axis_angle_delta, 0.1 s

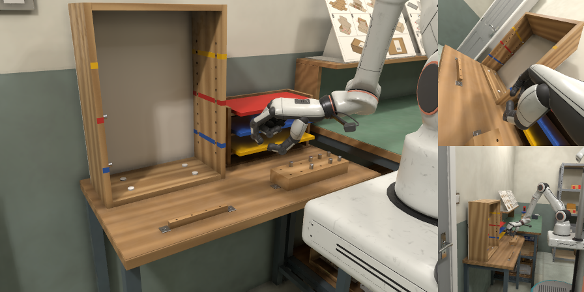R 583 -54 119, 41 33 -85, 49 70 52, 4, tips 24 48 155, 25 85 157, 9 62 106, -14 57 94, -31 56 84. Base. Camera -181 561 480, 80 -49 -35, -52 -85 0

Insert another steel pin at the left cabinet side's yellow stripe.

position: -0.2 -5.2 -1.5; rotation: -0.94 -0.24 0.26 9.5; gripper: 0.4; thumb: 0.0 0.0 -0.1; index: 0.0 0.0 0.0; middle: 0.0 0.0 0.0; ring: 0.0 0.0 0.0; little: 0.0 0.0 0.0
base: 0.0 0.0 0.0
